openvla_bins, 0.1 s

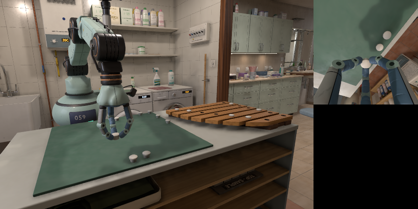R -125 88 545, 3 98 20, 44 16 -88, 20, tips 0 -17 146, 16 9 146, -16 9 146. Base. Camera 294, -3 -98 -21

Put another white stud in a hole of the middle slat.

141 125 141 128 128 128 9 128 128 128 128 128 128 128 128 128 128 128 128
